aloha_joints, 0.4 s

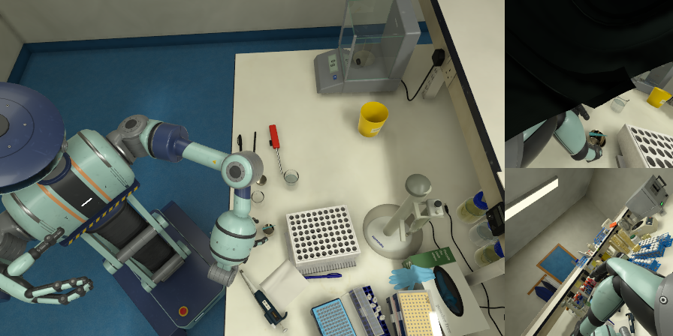R joints 88 41 -23 138 -107 82 -45, 364 -58 1457, 14 98 -13, 99 -14 -2, 96, tips 15 -12 123, 21 106 124, 4 106 125, -13 107 122. L joints 99 25 -133 99 -84 111 69, 445 328 957, 27 75 -60, 94 -34 0, 34, tips 15 -13 124, 15 -81 125, 6 -44 74, -10 -40 66. Torso joints 447. Camera 759 98 2094, -39 29 -88, 70 71 -7
[1.736, 0.435, -2.330, 1.731, -1.465, 1.939, 1.198, 0.35, 0.015, -0.013, 0.124, 0.015, -0.081, 0.125, 0.006, -0.044, 0.074, -0.010, -0.040, 0.066, 1.533, 0.711, -0.400, 2.415, -1.866, 1.425, -0.786, 1.00, 0.015, -0.012, 0.123, 0.021, 0.106, 0.124, 0.004, 0.106, 0.125, -0.013, 0.107, 0.122, 0.447]

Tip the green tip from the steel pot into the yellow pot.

[1.698, 0.449, -2.355, 1.699, -1.512, 1.906, 1.175, 0.35, 0.015, -0.013, 0.124, 0.015, -0.081, 0.125, 0.006, -0.044, 0.074, -0.010, -0.040, 0.066, 1.533, 0.712, -0.399, 2.415, -1.865, 1.425, -0.786, 1.00, 0.015, -0.012, 0.123, 0.021, 0.106, 0.124, 0.004, 0.106, 0.125, -0.013, 0.107, 0.122, 0.447]
